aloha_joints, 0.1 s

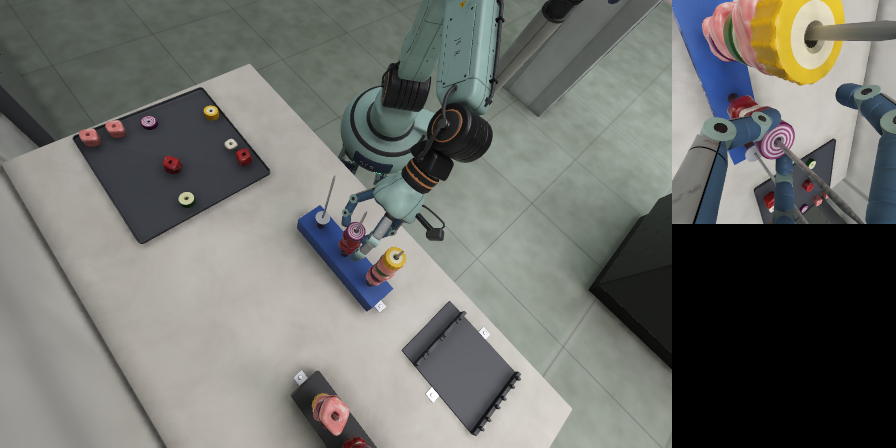R joints -14 -7 105 -36 47 98, 509 12 194, 50 -28 -82, 29 -84 46, 59, tips 0 -12 147, 50 29 147, -37 22 147. Torso joints 63. Base. Camera 773 -45 743, -44 0 -90, -32 93 16
[-0.241, -0.117, 1.830, -0.628, 0.824, 1.711, 0.42, 0.000, -0.012, 0.147, 0.050, 0.029, 0.147, -0.037, 0.022, 0.147, 0.063, 0.000, 0.000, 0.000]

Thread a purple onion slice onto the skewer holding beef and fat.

[-0.241, -0.115, 1.836, -0.630, 0.817, 1.716, 0.31, 0.000, -0.008, 0.145, 0.050, 0.029, 0.147, -0.029, 0.015, 0.145, 0.063, 0.000, 0.000, 0.000]
